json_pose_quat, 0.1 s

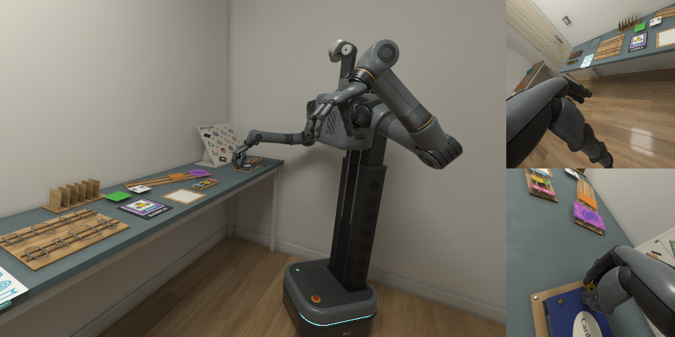R 445 -488 834, -1 2 -100, 100 -2 -1, 11, tips 17 33 122, 25 59 124, 6 62 123, -13 41 58. L 385 469 1175, 0 0 -100, -100 0 0, 96, tips 17 13 122, 29 -106 123, 6 -107 125, -18 -107 121. Base. Camera 765 1084 1257, -25 -93 -27, -97 25 3
{"right": {"position": [0.445, -0.488, 0.834], "rotation": [0.010, -0.715, -0.699, -0.005], "gripper": 0.011, "thumb": [0.017, 0.033, 0.122], "index": [0.025, 0.059, 0.124], "middle": [0.006, 0.062, 0.123], "ring": [-0.013, 0.041, 0.058]}, "left": {"position": [0.385, 0.469, 1.175], "rotation": [0.000, 0.707, -0.707, 0.001], "gripper": 0.096, "thumb": [0.017, 0.013, 0.122], "index": [0.029, -0.106, 0.123], "middle": [0.006, -0.107, 0.125], "ring": [-0.018, -0.107, 0.121]}, "base": [0.000, 0.000, 0.000]}

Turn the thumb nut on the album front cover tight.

{"right": {"position": [0.446, -0.488, 0.832], "rotation": [0.008, -0.860, -0.511, -0.002], "gripper": 0.000, "thumb": [0.019, 0.052, 0.116], "index": [0.024, 0.050, 0.121], "middle": [0.006, 0.051, 0.119], "ring": [-0.013, 0.042, 0.057]}, "left": {"position": [0.386, 0.468, 1.175], "rotation": [0.000, 0.707, -0.707, 0.000]}}
